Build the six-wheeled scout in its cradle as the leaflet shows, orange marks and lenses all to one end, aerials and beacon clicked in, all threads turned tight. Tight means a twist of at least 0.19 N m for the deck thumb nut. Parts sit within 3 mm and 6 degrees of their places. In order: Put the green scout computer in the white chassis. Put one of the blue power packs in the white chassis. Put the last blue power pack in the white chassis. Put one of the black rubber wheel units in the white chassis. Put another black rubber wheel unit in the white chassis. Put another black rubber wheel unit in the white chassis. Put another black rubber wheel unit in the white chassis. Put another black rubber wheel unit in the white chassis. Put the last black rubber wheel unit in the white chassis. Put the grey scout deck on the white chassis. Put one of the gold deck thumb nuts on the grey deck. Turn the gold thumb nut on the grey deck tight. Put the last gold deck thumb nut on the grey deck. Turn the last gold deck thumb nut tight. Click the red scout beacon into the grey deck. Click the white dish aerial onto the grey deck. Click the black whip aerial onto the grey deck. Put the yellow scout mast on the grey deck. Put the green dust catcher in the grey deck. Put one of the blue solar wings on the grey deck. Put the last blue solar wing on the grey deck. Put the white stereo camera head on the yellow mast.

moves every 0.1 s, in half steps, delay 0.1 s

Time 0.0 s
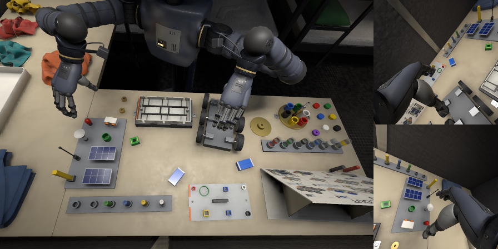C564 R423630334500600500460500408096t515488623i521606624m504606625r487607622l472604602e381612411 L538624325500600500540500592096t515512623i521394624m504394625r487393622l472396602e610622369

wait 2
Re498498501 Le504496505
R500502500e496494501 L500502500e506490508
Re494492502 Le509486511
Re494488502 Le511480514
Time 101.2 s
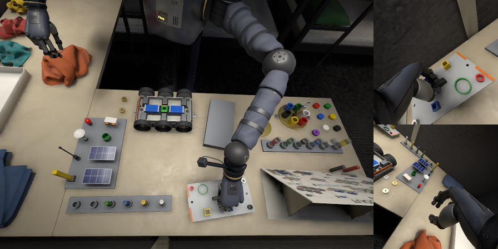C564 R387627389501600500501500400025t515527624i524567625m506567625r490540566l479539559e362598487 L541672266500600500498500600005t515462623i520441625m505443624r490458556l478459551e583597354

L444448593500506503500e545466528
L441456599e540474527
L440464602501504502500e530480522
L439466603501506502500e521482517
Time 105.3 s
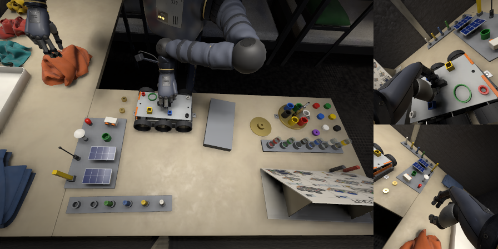C564 R387626389501600500501500400025t515527624i524567625m506567625r490540566l479539559e362598487 L487663357499600493494507600005t512462623i524443625m505441624r490457556l478458551e550588347

L502530499t509460476i495520490m500521489
L500534500
L500534500
hold
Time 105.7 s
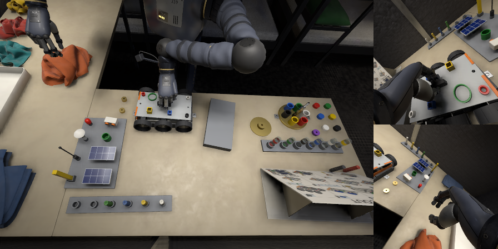C564 R387626390501600500501500400025t515527624i524567625m506567625r490540566l479539559e362598487 L487663357498600492494508600005t513462623i526443625m505441624r490457556l478458551e550588347

hold
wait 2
L502524499
L502514499
L499504498
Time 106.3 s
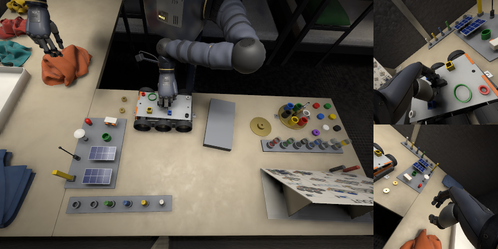C564 R387626389501600500501500400025t515527624i524567625m506567625r490540566l479539559e362598487 L487663357498600493494507600005t513462623i526443625m506441624r490457556l478458551e550588347

L500494500
L500488500
L500484500
hold
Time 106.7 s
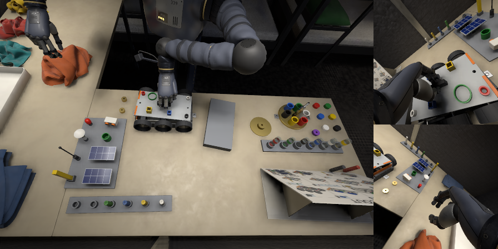C564 R386627389501600500501500400025t515527624i524567625m506567625r490540566l479539559e362598487 L486662357499600494494506600005t513462623i526444625m506440625r490457556l478458551e551587347

hold
L500498500
hold
hold
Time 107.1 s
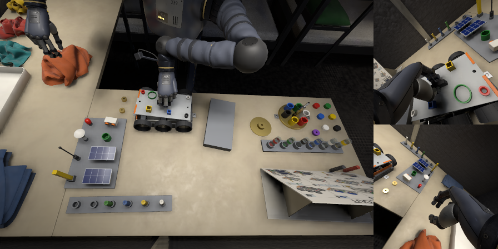C564 R387626389501600500501500400025t515527624i524567625m506567625r490540566l479539559e362598487 L486661357499600494494506600005t513462623i526444625m506440625r490457556l478458551e551587347

hold
hold
L500500500500494497500e486494501
L500500500499488496500
L499498498499490496500
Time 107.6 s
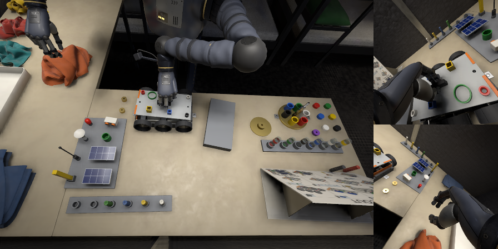C564 R387626389501600500501500400025t515527624i524567625m506567625r490540566l479539559e362598487 L487661357501600494490506599005t513462623i526444625m506440625r490457556l478458551e549586348

L498500501499494496500
L500502500499496498500
L500504500
L502508499m499522487
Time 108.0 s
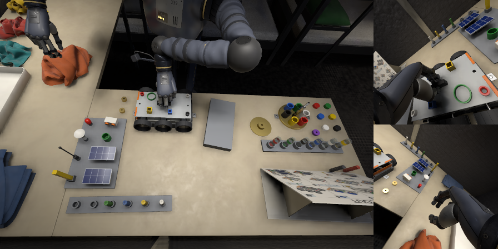C564 R387626389501600500501500400025t515527624i524567625m506567625r490540566l479539559e362598487 L486661357503600493487507599005t513462623i526444625m506440625r490457556l478458551e547586347

L501512502
L501514502
L500514500
L500514500
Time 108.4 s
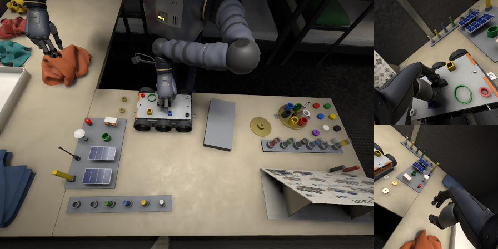C564 R386627389501600500501500400025t515527624i524567625m506567625r490540566l479539559e362598487 L487664357503600493487507599005t513462623i526444625m507441625r490457556l478458551e546588347

L500514500
L501514502
L503516500
L503516500
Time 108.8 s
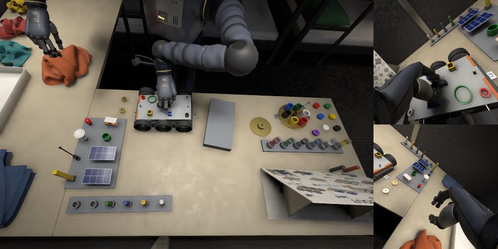C564 R387626389501600500501500400025t515527624i524567625m506567625r490540566l479539559e362598487 L486666357502600493487508599005t513462623i526444625m507441624r490457556l478458551e545590347

L503516500
hold
Lm498521489
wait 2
L503506500
L503496500
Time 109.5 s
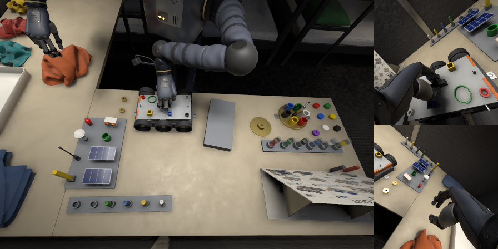C564 R387627389501600500501500400025t515527624i524567625m506567625r490540566l479539559e362598487 L486665357503600493487507599005t513462623i526444625m507440624r490457556l478458551e546590347

L503486500
L503478500e505480503
L501476502
L498480501
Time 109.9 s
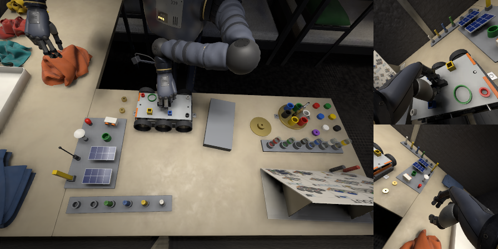C564 R387626389501600500501500400025t515527624i524567625m506567625r490540566l479539559e362598487 L487662357503600493487507599005t513462623i526444625m507440625r490457556l478458551e547587347

L500488500
hold
hold
hold
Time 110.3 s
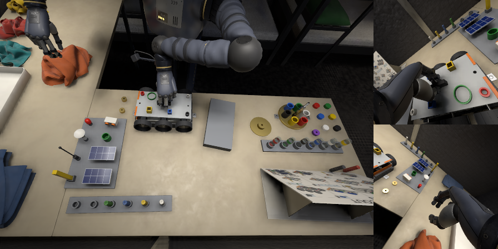C564 R387626389501600500501500400025t515527624i524567625m506567625r490540566l479539559e362598487 L487661357503600493487507599005t513462623i526444625m507440625r490457556l478458551e547586348

hold
hold
L500500500
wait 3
L500502500500498500500
L500506500500496500500
L500510500500496500500
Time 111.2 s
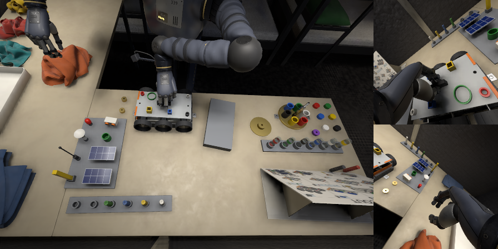C564 R387627389501600500501500400025t515527624i524567625m506567625r490540566l479539559e362598487 L487661356503600493486507599005t513462623i526444625m507440625r490457556l478458551e546587347

L498512501
L501512502
L501512502m498522487
L500512500
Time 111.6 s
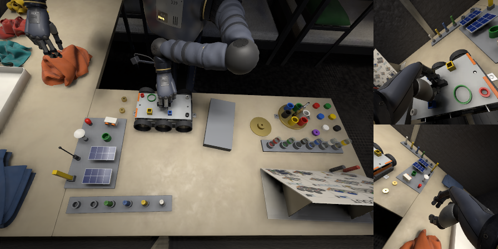C564 R386627389501600500501500400025t515527624i524567625m506567625r490540566l479539559e362598487 L487664357503600494484507599005t513462623i526444625m507440625r490457556l478458551e546589347

L500512500
L500514500
L500512500
L500506500
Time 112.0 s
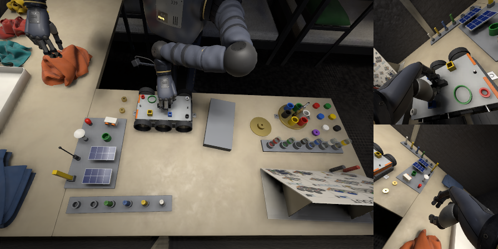C564 R387627389501600500501500400025t515527624i524567625m506567625r490540566l479539559e362598487 L486667357503600494484507599005t513462623i526444625m507440625r490457556l478458551e545591347

hold
hold
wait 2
Lt504478491i496510496m498512495
Lt501500500i500501500m500501500
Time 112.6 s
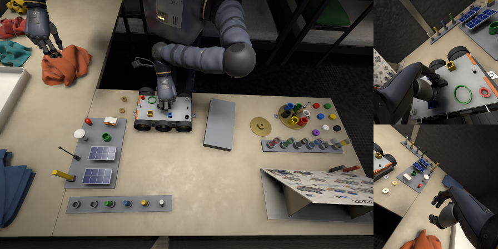C564 R387627389501600500501500400025t515527624i524567625m506567625r490540566l479539559e362598487 L486668357503600494484507599006t513462623i526443625m507440625r490457556l478458551e545591347

Lt500501500i500499500m500499500
L500496500t500502500i501497500m501497500
L501488502t500502499i501496499m500496499
L500480503t500502499
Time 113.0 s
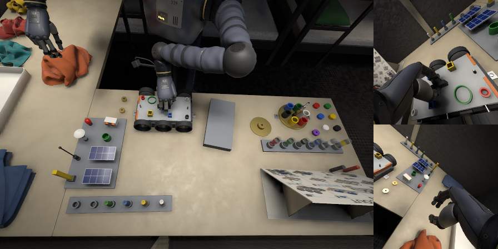C564 R387627389501600500501500400025t515527624i524567625m506567625r490540566l479539559e362598487 L486667357503600494484507599012t513466623i527440625m507437625r490457556l478458551e545590347

L500476503i500498500m500499500
L494472502t501503501i498498501m500501501r500500503l501502503e500478503
L468468502501498502500m499501501r500501503l501503504e474480506
L438468503501496502500t502508501i498493500m499495500r500502507l500501504e448484506
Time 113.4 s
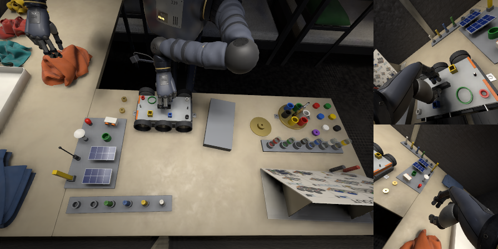C564 R387626389501600500501500400025t515527624i524567625m506567625r490540566l479539559e362598487 L484660357502600494484507598017t514469623i525437625m507437625r490458558l478460553e543586347

L406482504503492500500t501509501i499491500m499492500r500501503l500501502e417494508
L386498505506492501500t501508501i499492500r500500502l501502503e394512515
L379514505504492502500m500496500r500500502l501502503e391524521
L382524503504492502500e396530527
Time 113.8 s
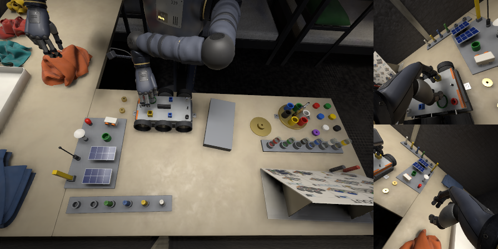C564 R386627389501600500501500400025t515527624i524567625m506567625r490540566l479539559e362598487 L460659358502600497478504597034t515477624i524429625m506429625r490459562l479462557e523588351

L390534504505492503500r500500502e407534531
L403544504504492505500r500500502l500499501e418544532
L428550499r500500502e440564525
Re500498500 L453552499500498503500l500499501e467574516
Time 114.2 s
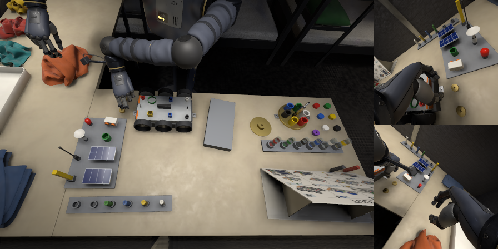C564 R386626389501600500501500400025t515527624i524567625m506567625r490540566l479539559e362598487 L439668359501600500473500596035t515478625i524428625m506428625r490459565l478461559e505598357

L479544499500498503500r500501501e486558508
L493530498e494542505
L499514498
hold
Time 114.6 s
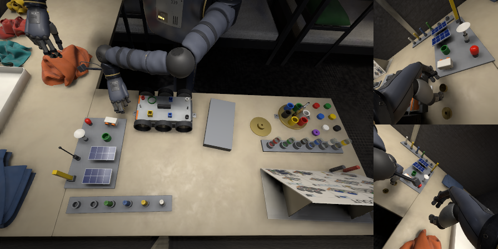C564 R387627389501600500501500400025t515527624i524567625m506567625r490540566l479539559e362598487 L436675359500600500472500596035t515478625i524428625m506428625r490460566l478461559e503608359

hold
hold
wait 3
L500514500e503522500
L500528500e503544503
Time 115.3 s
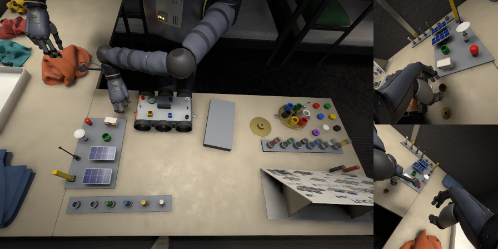C564 R387627389501600500501500400025t515527624i524567625m506567625r490540566l479539559e362598487 L436675359500600500472500596035t515478625i524428625m506428625r490460566l478461559e503609359

L500532500e504548505
L502528499t500495500i500503500m500504500e502544506
L501522502500500500500t500494500i500504500m500505500e504534505
L501514502t500494500m500505500e501524504
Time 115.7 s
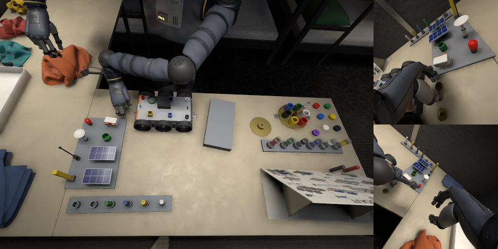C564 R387627389501600500501500400025t515527624i524567625m506567625r490540566l479539559e362598487 L436682359500600500472500596031t515476625i524430625m506430625r490460566l478461559e504619360

L500506500t500496500i500504500m500505500e500512503
Li500504500e503506500
Li500499500m500501500
Lt500494499i499501500m500502499r500500499
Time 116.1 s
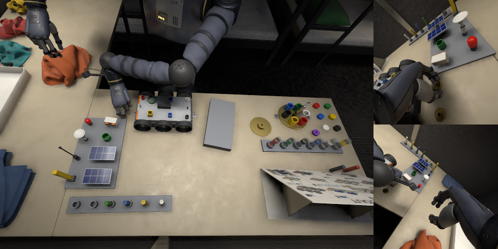C564 R387626389501600500501500400025t515527624i524567625m506567625r490540566l479539559e362598487 L436683359500600500472500596022t515472625i524434625m506435625r490460566l478461559e504620360

Lt500493498r500500497l501500497
Lt500495499
Lt500495499i500503500m500504499r500500497
Lt500494498i500503499r500500497l500500498
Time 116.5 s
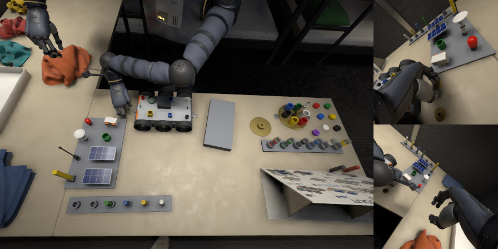C564 R387627389501600500501500400025t515527624i524567625m506567625r490540566l479539559e362598487 L436683359500600500472500596020t515470624i523434625m506435625r490460563l479461556e504620360

L500496500t501493498i500504499m500505498l500500498
L500492500i500503499r500500497l500499498e503506500
L500488500t500492498l501499498e506512501
L501488502r500499498l501499498e503510500
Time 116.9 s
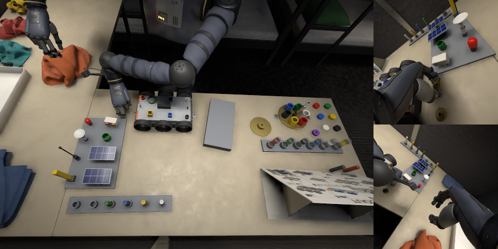C564 R386627389501600500501500400025t515527624i524567625m506567625r490540566l479539559e362598487 L436682359500600500472500596020t515469624i524435625m506436625r490460560l479460554e505622360

Le500502500
L500496500
Lr500499498l500499499
hold
